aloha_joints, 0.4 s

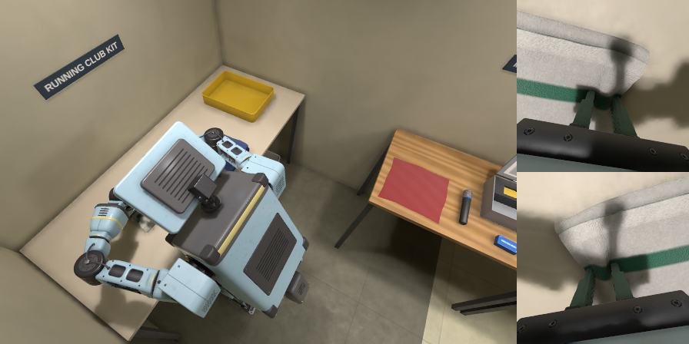R joints 113 22 -85 83 82 -91 -120, 567 -97 21, 0 -1 -100, -1 100 -1, 27. L joints 121 24 -97 87 -90 83 64, 557 108 22, 0 1 -100, -2 100 1, 28. Torso joints 342. Base. Camera -214 267 1204, 28 -48 -83, -86 -50 0
[2.118, 0.424, -1.699, 1.517, -1.573, 1.452, 1.110, 0.25, 1.974, 0.385, -1.486, 1.454, 1.427, -1.589, -2.091, 0.24, 0.342, 0.000, 0.000, 0.000]

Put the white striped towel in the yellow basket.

[2.109, 0.411, -1.699, 1.504, -1.574, 1.445, 1.110, 0.13, 1.968, 0.372, -1.488, 1.447, 1.420, -1.581, -2.086, 0.13, 0.342, 0.000, 0.000, 0.000]
